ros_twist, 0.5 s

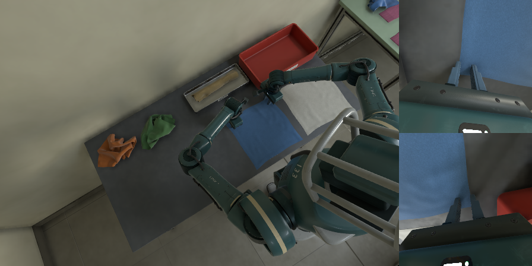R 466 -181 14, 0 0 -100, 100 1 0, 23. L 461 41 13, 0 0 -100, -100 0 0, 23. Base. Camera 149 299 1133, 30 -8 -95, -51 -85 -9

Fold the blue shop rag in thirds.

right_twist: {linear: {x: -0.008, y: -0.001, z: -0.001}, angular: {x: 0.01, y: 0.00, z: -0.02}}
right_gripper: {position: 0.010}
left_twist: {linear: {x: -0.009, y: -0.001, z: 0.002}, angular: {x: 0.00, y: 0.01, z: 0.00}}
left_gripper: {position: 0.010}
cmd_vel: {linear: {x: 0.000, y: 0.000}, angular: {z: 0.000}}
